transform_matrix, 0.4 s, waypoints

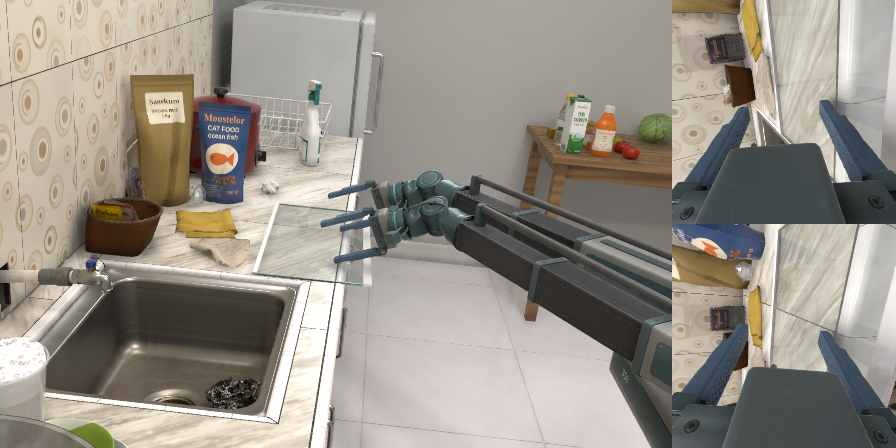R 699 -747 856, 90 -16 -40, -40 -1 -91, 78. L 700 -548 855, 91 -15 -40, -40 -1 -91, 78. Camera 649 938 1453, 3 -94 -35, -99 -6 9
right matrix: -0.142 -0.404 0.904 0.699 -0.987 -0.009 -0.159 -0.747 0.072 -0.914 -0.398 0.856; gripper: 0.078
left matrix: -0.129 -0.405 0.905 0.700 -0.989 -0.010 -0.145 -0.548 0.068 -0.914 -0.399 0.855; gripper: 0.078

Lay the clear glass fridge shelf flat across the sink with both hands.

right matrix: -0.163 -0.416 0.894 0.678 -0.984 -0.001 -0.180 -0.742 0.076 -0.909 -0.409 0.852; gripper: 0.080
left matrix: -0.147 -0.415 0.898 0.684 -0.986 -0.007 -0.165 -0.543 0.075 -0.910 -0.408 0.852; gripper: 0.080
